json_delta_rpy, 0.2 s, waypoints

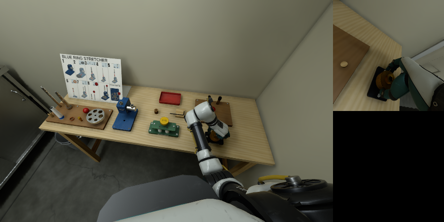R 369 -365 853, 0 -1 -100, -48 -88 0, 57, tips 15 10 124, 24 82 125, 6 82 125, -10 43 56, -22 42 51. Base. Camera 64 -18 1543, 60 -12 -79, -20 -98 0

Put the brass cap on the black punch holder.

{"arm": {"rotation": {"roll": 0.7, "pitch": 0.4, "yaw": 9.0}, "grip": 0.69, "thumb": {"thumb_x": 0.0, "thumb_y": -4.0, "thumb_z": 0.0}, "index": {"index_x": 0.0, "index_y": 4.7, "index_z": 0.0}, "middle": {"middle_x": 1.0, "middle_y": 6.0, "middle_z": 0.0}, "ring": {"ring_x": 0.0, "ring_y": -3.0, "ring_z": 3.0}, "little": {"little_x": 0.0, "little_y": -2.0, "little_z": 3.0}}, "base": {"forward": -0.1, "left": 0.0, "turn_left": 0.0}}
